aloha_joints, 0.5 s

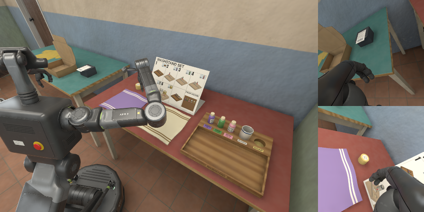R joints 117 83 -82 109 92 -75 13, 478 -384 162, 0 0 -100, 96 27 0, 81, tips 15 -1 124, 24 95 126, 6 94 125, -10 41 66, -21 39 59. L joints 121 78 -79 132 83 -88 53, 417 295 169, 0 0 -100, -100 0 0, 57, tips 15 -11 124, 24 -83 125, 6 -83 126, -10 -40 66, -22 -39 59. Torso joints 158. Base. Camera -360 -650 707, 76 14 -64, 16 -99 -2
[2.119, 1.366, -1.387, 2.301, 1.452, -1.531, 0.931, 0.59, 0.015, -0.011, 0.124, 0.024, -0.083, 0.125, 0.006, -0.083, 0.126, -0.010, -0.040, 0.066, -0.022, -0.039, 0.059, 2.044, 1.444, -1.433, 1.910, 1.609, -1.308, 0.219, 0.84, 0.015, -0.001, 0.124, 0.024, 0.095, 0.126, 0.006, 0.094, 0.125, -0.010, 0.041, 0.066, -0.021, 0.039, 0.059, 0.158, 0.000, 0.000, 0.000]

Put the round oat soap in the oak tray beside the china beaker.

[2.119, 1.366, -1.387, 2.301, 1.452, -1.531, 0.931, 0.59, 0.015, -0.011, 0.124, 0.024, -0.083, 0.125, 0.006, -0.082, 0.126, -0.010, -0.040, 0.065, -0.021, -0.040, 0.059, 1.991, 1.344, -1.452, 1.842, 1.559, -1.248, 0.249, 0.78, 0.015, 0.002, 0.124, 0.024, 0.092, 0.126, 0.006, 0.091, 0.125, -0.010, 0.041, 0.066, -0.022, 0.039, 0.059, 0.158, 0.000, 0.000, 0.000]
